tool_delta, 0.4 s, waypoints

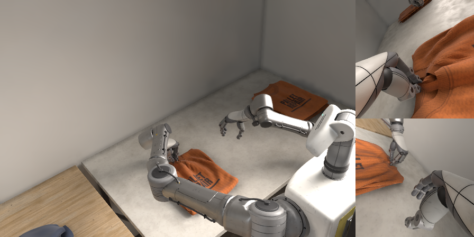R 163 1084 1298, -13 99 5, -92 -14 38, 53, tips 13 16 134, 25 86 135, 6 86 135, -11 86 131. L -120 1178 1252, 3 100 2, -65 3 -76, 0, tips 18 -46 133, 27 -59 137, 6 -47 131, -11 -51 131. Base. Camera 1195, -5 60 80, 100 8 0

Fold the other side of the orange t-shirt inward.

R500500500500500500501t500500500i500501500m500501500r500500500 L501502491499499499500t505464480i491529486m499504498r500500500 B500500500
